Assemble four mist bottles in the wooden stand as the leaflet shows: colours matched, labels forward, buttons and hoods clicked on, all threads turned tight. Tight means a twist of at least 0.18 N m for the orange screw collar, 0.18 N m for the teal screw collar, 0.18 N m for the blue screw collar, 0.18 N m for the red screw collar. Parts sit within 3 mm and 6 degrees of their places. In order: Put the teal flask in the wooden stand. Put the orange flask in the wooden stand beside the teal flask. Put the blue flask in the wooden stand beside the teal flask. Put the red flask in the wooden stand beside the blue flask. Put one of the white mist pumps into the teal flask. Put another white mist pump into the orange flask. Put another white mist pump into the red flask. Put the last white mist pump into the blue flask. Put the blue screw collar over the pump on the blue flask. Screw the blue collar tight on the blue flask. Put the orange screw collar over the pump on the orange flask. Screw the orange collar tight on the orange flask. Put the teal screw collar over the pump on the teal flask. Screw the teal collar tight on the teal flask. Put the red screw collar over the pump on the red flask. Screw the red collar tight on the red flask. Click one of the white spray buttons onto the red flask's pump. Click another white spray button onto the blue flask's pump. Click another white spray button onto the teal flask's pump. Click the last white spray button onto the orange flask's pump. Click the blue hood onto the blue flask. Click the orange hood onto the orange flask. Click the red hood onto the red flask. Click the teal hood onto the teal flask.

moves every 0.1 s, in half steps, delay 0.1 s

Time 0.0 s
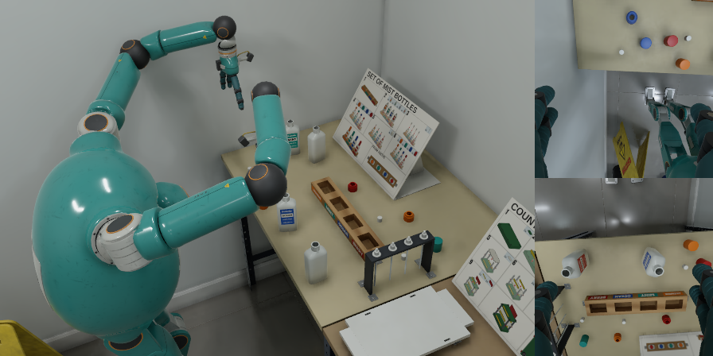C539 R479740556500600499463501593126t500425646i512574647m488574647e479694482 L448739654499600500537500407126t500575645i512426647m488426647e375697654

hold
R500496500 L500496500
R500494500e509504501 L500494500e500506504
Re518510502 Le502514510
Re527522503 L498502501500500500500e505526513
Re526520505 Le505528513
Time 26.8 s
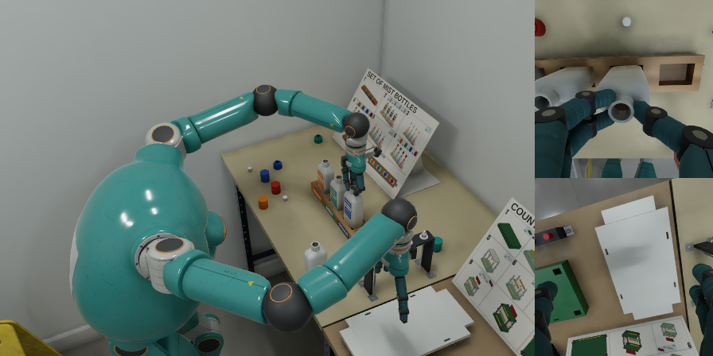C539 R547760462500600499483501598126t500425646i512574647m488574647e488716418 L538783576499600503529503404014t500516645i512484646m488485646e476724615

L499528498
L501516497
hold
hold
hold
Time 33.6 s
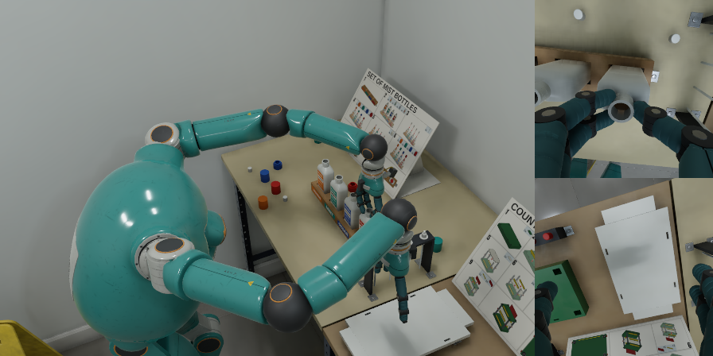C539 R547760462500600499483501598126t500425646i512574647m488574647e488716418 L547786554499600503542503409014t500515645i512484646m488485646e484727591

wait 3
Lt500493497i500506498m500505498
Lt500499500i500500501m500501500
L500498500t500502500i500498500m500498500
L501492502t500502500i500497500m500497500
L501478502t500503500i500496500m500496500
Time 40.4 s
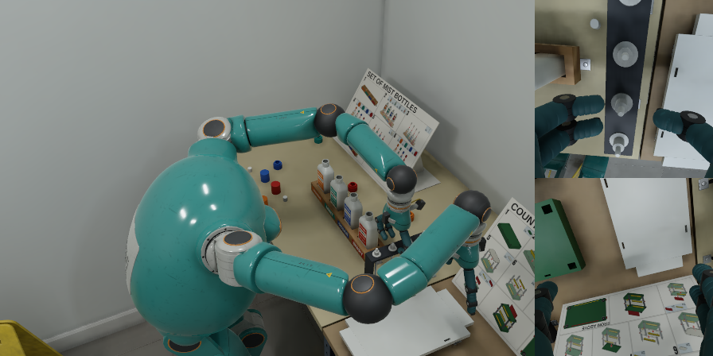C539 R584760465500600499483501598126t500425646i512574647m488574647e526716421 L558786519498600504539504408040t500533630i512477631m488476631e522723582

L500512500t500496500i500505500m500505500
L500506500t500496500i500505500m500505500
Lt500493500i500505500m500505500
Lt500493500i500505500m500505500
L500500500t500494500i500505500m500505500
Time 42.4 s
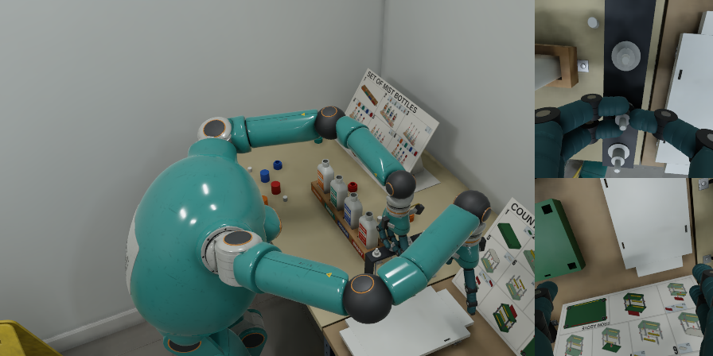C539 R584760465500600499483501598126t500425646i512574647m488574647e526716421 L558788519498600504539504408001t500512629i512496630m488493631e522724582

L500442500t500495497
L500424500
L500414500
L503412501
L500412500
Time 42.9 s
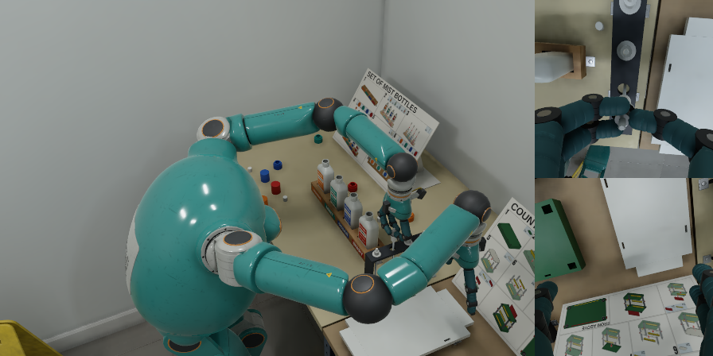C539 R584760465500600499483501598126t500425646i512574647m488574647e526716421 L558770519498600503539504408000t500512629i512497630m488493631e520713581

L500412500
L497414510
L490418523500500500500t500496498i500502499
L482434548t500497499m500504498
L473458575
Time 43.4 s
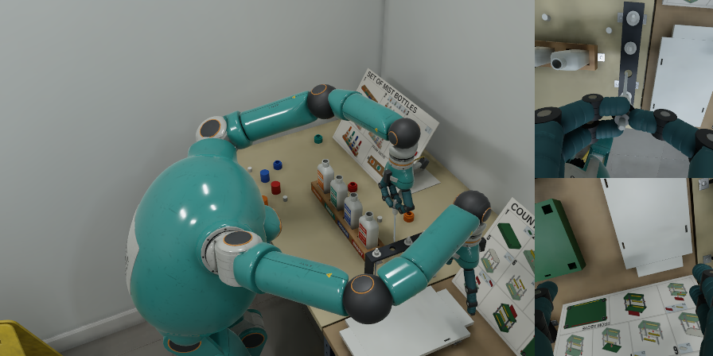C539 R584760465500600499483501598126t500425646i512574647m488574647e526716421 L558749521498600503539504408000t500512629i512497630m488493631e517704581

L465480593
L462492601t500496498m500505498
L462498601i500503499e468494607
L462500601t500495497i500503498m500506497
L462498601
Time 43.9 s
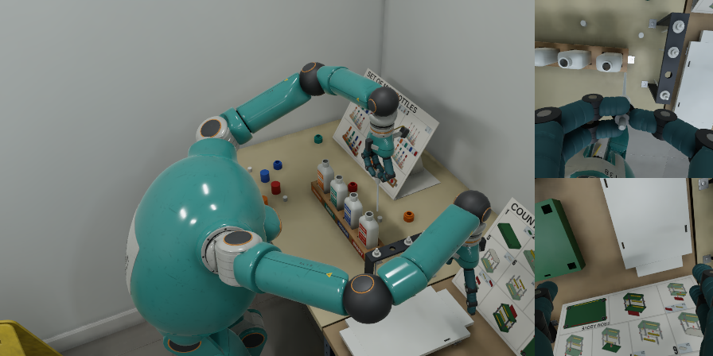C539 R584760465500600499483501598126t500425646i512574647m488574647e526716421 L548743548499600503539503408000t500512629i512497630m488493631e510700612

L462498601
L463498602
L464498600
L462500601
L462500601t500496498i500502499m500504498
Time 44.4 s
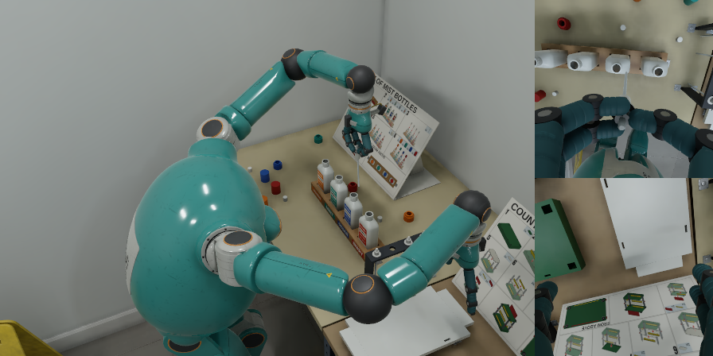C539 R584760465500600499483501598126t500425646i512574647m488574647e526716421 L538742576499600503539503408000t500512629i512497630m488494631e495703635

L465510593t500497498e428506564
L469524581e434512556
L477536558
L490538530
L497530510
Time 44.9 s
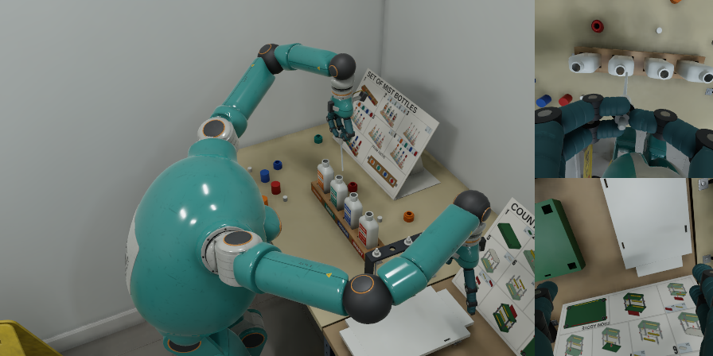C539 R584760465500600499483501598126t500425646i512574647m488574647e526716421 L530747596499600503539503408000t500512629i512497630m488494631e481706648

hold
L500502500
hold
hold
L494512502
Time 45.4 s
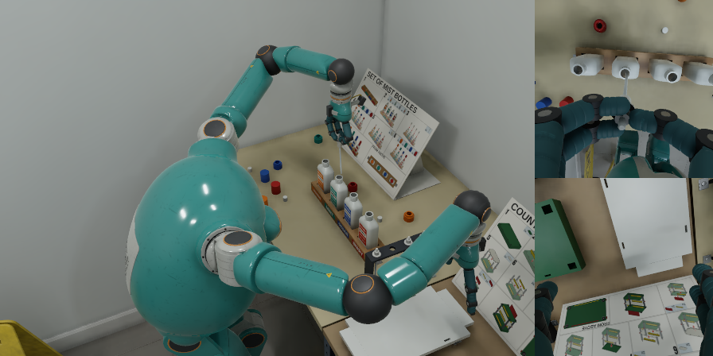C539 R584760465500600499483501598126t500425646i512574647m488574647e526716421 L529750597498600503539504408000t500512629i512497630m488494631e480707649

L490526502
L493538503
L496546501
L503560501
L504572500
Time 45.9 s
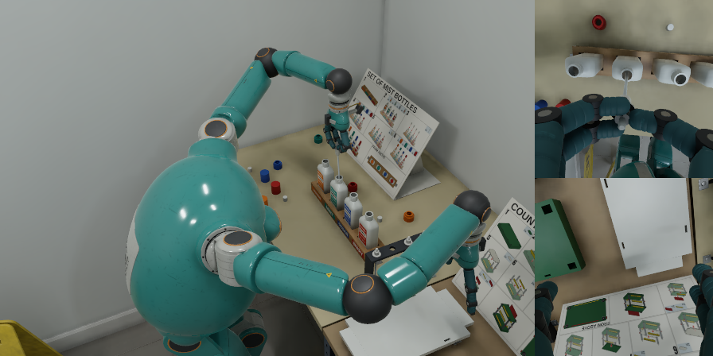C539 R584760465500600499483501598126t500425646i512574647m488574647e526716421 L528762598498600503539504408000t500512629i512497630m488494631e479711651

L504578500e504524505
L504578500e502522506
L503566501
L502552499
L502540499
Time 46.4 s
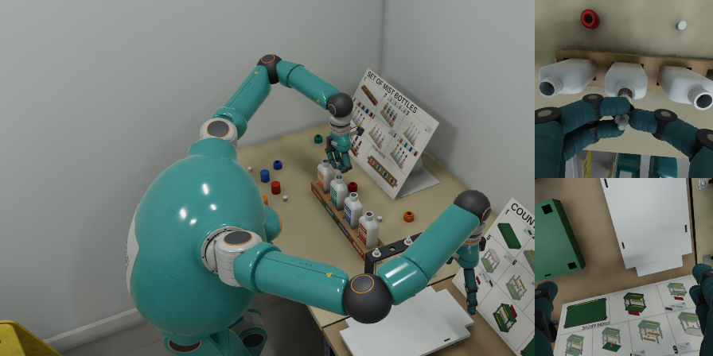C539 R584760465500600499483501598126t500425646i512574647m488574647e526716421 L529779598498600503539504408000t500512629i512497630m488494631e480717652

L500530500
L500524500
L500522500
L500514500
hold
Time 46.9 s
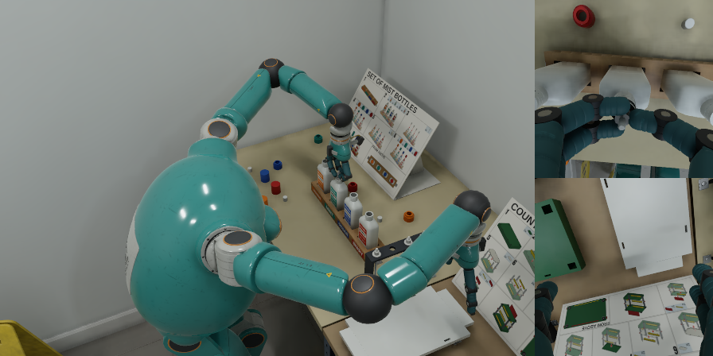C539 R584760465500600499483501598126t500425646i512574647m488574647e526716421 L529787598498600503539504408000t500512629i512497630m488494631e481721652

hold
hold
Lt500499499i500499500m500501498
L500498500500502500500t500507502i500489502m500491500
L500496500t500515501i500480501m500480500
L500490500t500518501i500476501m500482500
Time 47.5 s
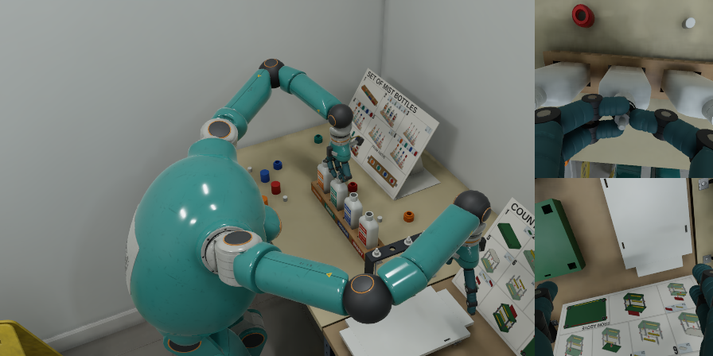C539 R584760465500600499483501598126t500425646i512574647m488574647e526716421 L529787598498600503539504408002t500513629i512495630m488492631e481721652

L500476500i500479499m500483499
L501460497i500486499m500489499
L505454481i500494500m500494500
L510458460i500499500m500498500
L516468431
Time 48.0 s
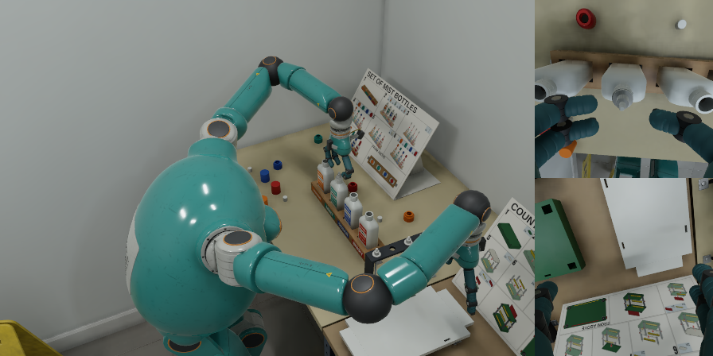C539 R584760465500600499483501598126t500425646i512574647m488574647e526716421 L530778595499600503538504408045t500531630i512469630m488470630e484717650

L519478411i500501500e568488448
L521486400e572488438
L522492397
L523494399
L521498400
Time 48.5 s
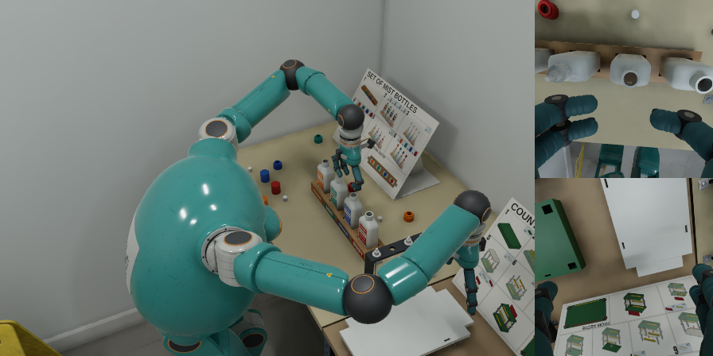C539 R584760465500600499483501598126t500425646i512574647m488574647e526716421 L535773570498600504538504408044t500531630i512470630m488470630e503716632

L521498400
L523498399
L523498399497498499500
L521498400e536492409
L521498400
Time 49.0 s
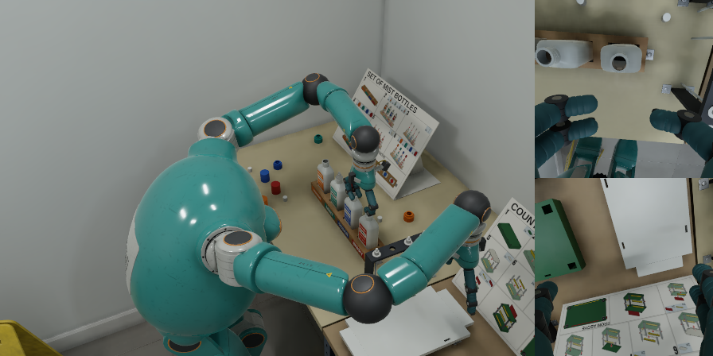C539 R584760465500600499483501598126t500425646i512574647m488574647e526716421 L541773543498600503539504408044t500531630i512470630m488470630e516715608

L521500400
L521506406
L519510417
L513512439
L507514463
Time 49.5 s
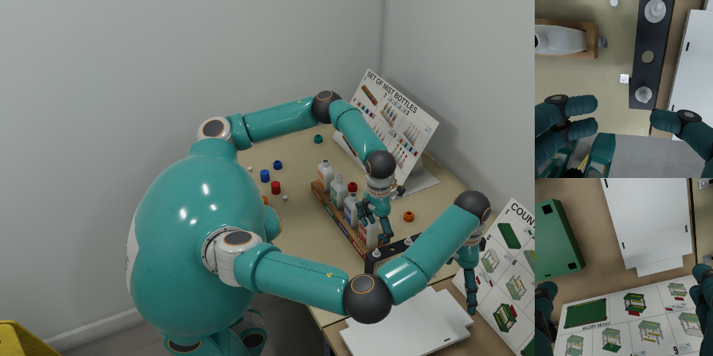C539 R584760465500600499483501598126t500425646i512574647m488574647e526716421 L546774518498600503539504408044t500531630i512470630m488470630e521717585

L504510483
hold
L500500500500500500500
hold
L500504500t500494499i500504500m500504500
L498518501i500505500m500505500
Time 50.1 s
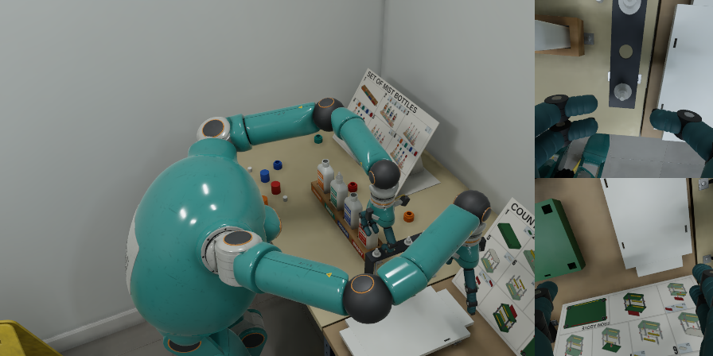C539 R584760465500600499483501598126t500425646i512574647m488574647e526716421 L547776514498600503539503408044t500531630i512470630m488470630e521717582

L498536501m500505500
L498542501t500497500i500505500m500505500
L500540500t500498500i500505500m500505500
L500534500t500498500i500505500m500505500
L500526500t500498500i500505500m500505500
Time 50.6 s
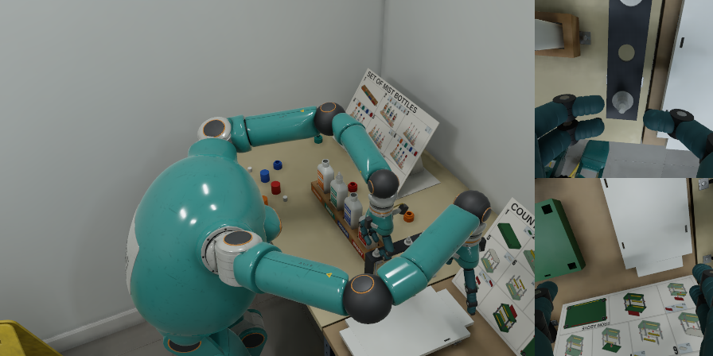C539 R584760465500600499483501598126t500425646i512574647m488574647e526716421 L547785514498600503539503408030t500525629i512477630m488477630e522723583

L501516502t500497500i500505500m500505500
L500510500t500497500i500505500m500505500
L500504500t500496500i500505500m500505500
Lt500496500i500505500m500505500
Lt500496500i500505500m500505500
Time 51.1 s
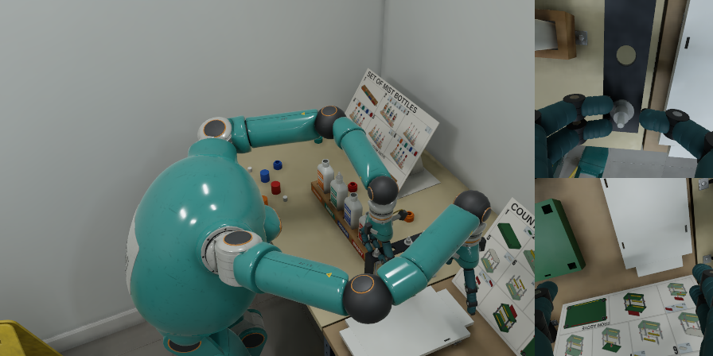C539 R584760465500600499483501598126t500425646i512574647m488574647e526716421 L547788515498600503539503408019t500521630i512484630m488484630e522724583

Lt500496500i500505500m500505500
Lt500496500i500505500m500505500
Lt500496500i500505500m500505500
Lt500496500i500505500m500505500
Lt500495500i500505500m500505500
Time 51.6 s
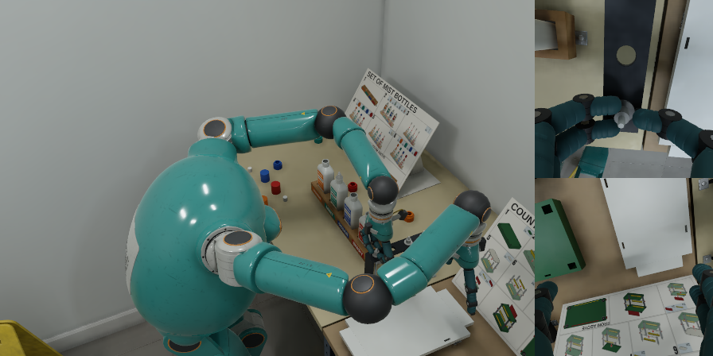C539 R584760465500600499483501598126t500425646i512574647m488574647e526716421 L547788515498600503539503408007t500515630i512491630m488491631e522724583

Lt500495500i500502500m500505500
L500496500t500499498m500501499
L500478500t500498497i500502498m500502498
L500454500t500496496i500504497m500503497
L500432500
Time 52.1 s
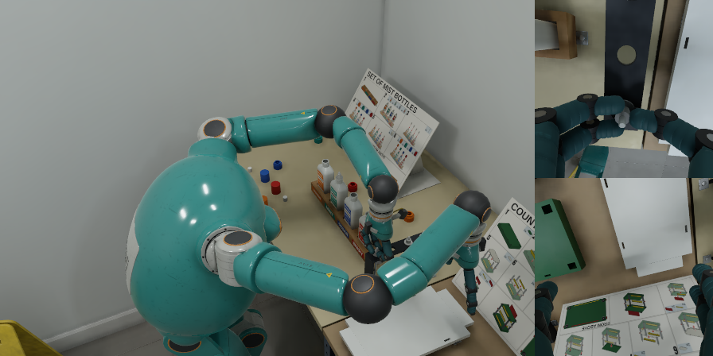C539 R584760465500600499483501598126t500425646i512574647m488574647e526716421 L547786515498600503539503408003t500513629i512493631m488493631e522723583

L500418500t500495498i500505498m500504498
L500412500i500504498
L500412500
L500412500i500504498
L499410503
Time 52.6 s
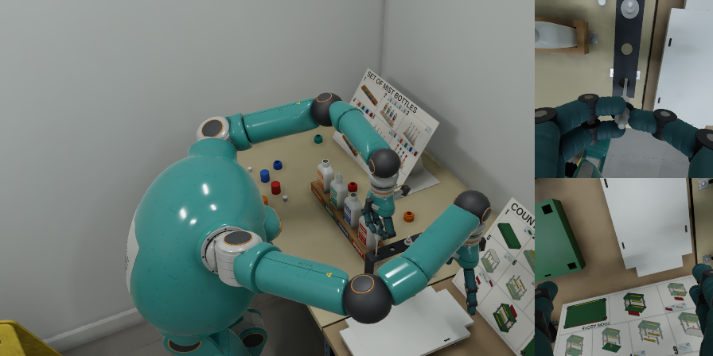C539 R584760465500600499483501598126t500425646i512574647m488574647e526716421 L547765515498600503539503408001t500512629i512494630m488494630e520712582

L496414517
L491424538
L485448566e485466560
L479472590e476464589
L473490603e473476603
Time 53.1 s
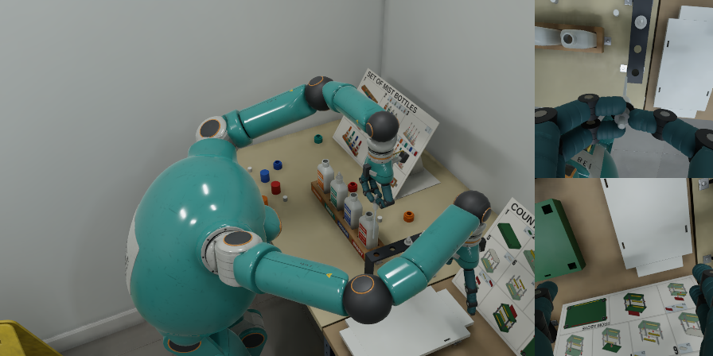C539 R584760465500600499483501598126t500425646i512574647m488574647e526716421 L544744525499600503539503408001t500512629i512494630m488494630e514699593

L472494605
L472500605
L474500604
L474500604
L472498605
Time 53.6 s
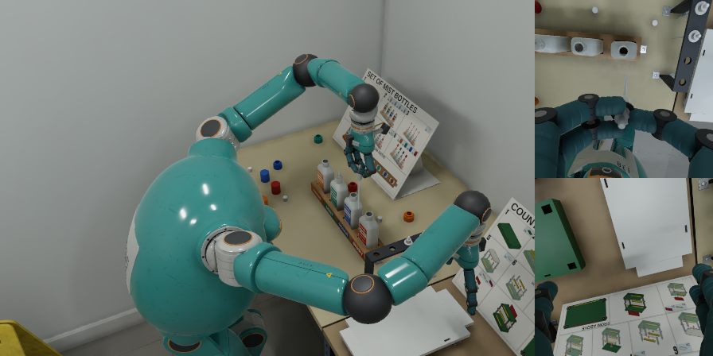C539 R584760465500600499483501598126t500425646i512574647m488574647e526716421 L537743554499600503539503408001t500512629i512494630m488494630e505700621

L472498605e442504583
L474498604
L474498604
L472502605
L472498605
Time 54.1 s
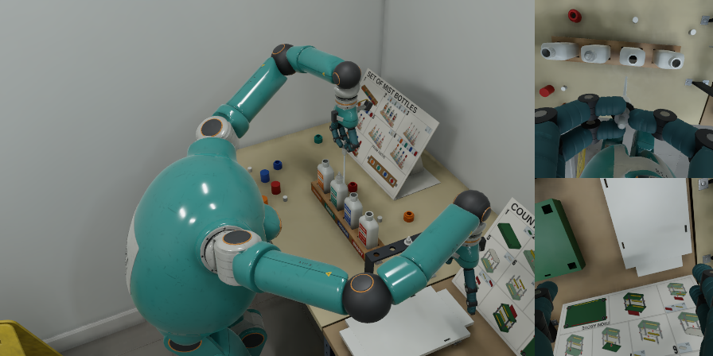C539 R584760465500600499483501598126t500425646i512574647m488574647e526716421 L530742579498600503539503408001t500512629i512494630m488494630e491702638

L474498604
L474498604
L473502603
L476518593
L480532576
